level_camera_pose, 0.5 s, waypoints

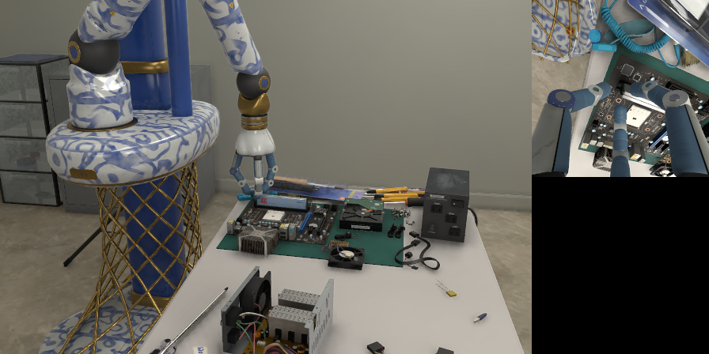R -28 451 1191, 0 100 0, 93 0 -36, 28, tips 0 -22 146, 19 11 147, -19 10 146. Camera 497, 0 33 94, 100 1 0
R493613548500600500593500464028t500500500i500500500m500500500

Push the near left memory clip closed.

R494611548501600502594500465022t500505501i496498500m503499500
